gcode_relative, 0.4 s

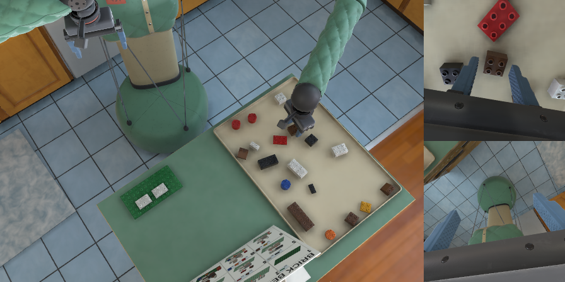R 489 -81 450, 0 0 -100, 0 -100 0, 110. L 657 462 38, 0 -1 -100, -97 -24 0, 47. Camera 1204 79 1335, -40 7 -91, 22 97 -3

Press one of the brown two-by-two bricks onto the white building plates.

T1 G91 G1 X0.0 Y0.1 Z0.0
T2 G91 G1 X-0.9 Y0.3 Z-11.4
